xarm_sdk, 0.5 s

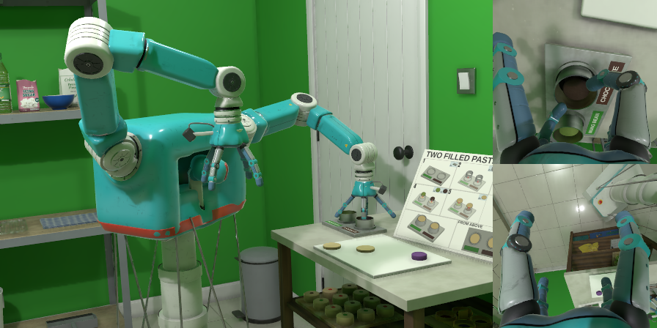R 353 -226 304, 0 0 -100, 0 100 0, 126, tips 0 -73 123, 72 0 123, 0 72 123, -72 0 123. L 357 531 45, 0 0 -100, 31 -95 0, 40, tips 0 28 111, 92 0 113, 0 -25 112, -91 0 113. Base. Camera 1106 -1320 531, -54 83 -14, 84 54 -5
right.set_servo_cartesian([353.3, -225.8, 303.6, 180.0, -0.1, 180.0])
right.set_gripper_position(850)
right.move_thumb(0.0, -72.6, 123.2)
right.move_index(72.4, 0.0, 123.3)
right.move_middle(0.0, 72.4, 123.3)
right.move_ring(-72.4, 0.0, 123.3)
left.set_servo_cartesian([357.2, 531.3, 45.4, -179.9, 0.0, 18.0])
left.set_gripper_position(269)
left.move_thumb(0.0, 27.9, 110.9)
left.move_index(91.6, 0.0, 112.5)
left.move_middle(0.0, -25.4, 111.6)
left.move_ring(-90.9, 0.0, 113.0)
base.move(0.0, 0.0, 0.0)

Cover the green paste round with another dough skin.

right.set_servo_cartesian([353.4, -225.8, 303.5, 180.0, 0.0, 180.0])
left.set_servo_cartesian([357.1, 531.7, 47.4, -179.9, 0.0, 18.0])
left.set_gripper_position(333)
left.move_thumb(0.0, 32.2, 113.4)
left.move_index(94.6, 0.0, 110.5)
left.move_middle(0.0, -33.8, 115.2)
left.move_ring(-97.0, 0.0, 107.6)
